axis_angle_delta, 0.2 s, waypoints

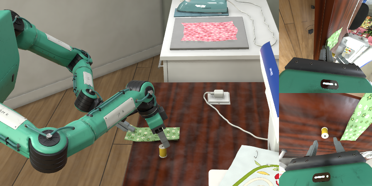R 703 -67 70, 31 12 -94, -34 94 0, 55. L 565 80 11, 84 -24 -48, 50 1 87, 2. Camera 848 -1394 949, -14 88 -46, 99 13 -7

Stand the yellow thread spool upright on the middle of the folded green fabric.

right position: 0.1 -0.1 -2.8; rotation: 0.26 0.14 -0.96 0.3
left position: 0.6 0.0 2.1; rotation: 0.01 1.00 0.00 7.7; gripper: 0.0
